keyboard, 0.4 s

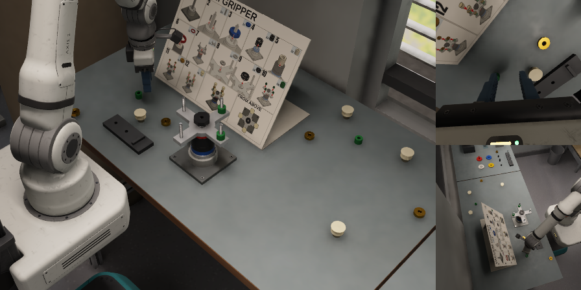R -190 987 1215, 0 100 -1, 7 -1 -100, 38. Base. Camera 1068, 0 71 70, 100 0 0

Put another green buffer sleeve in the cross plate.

> a24 f32 w20 q1
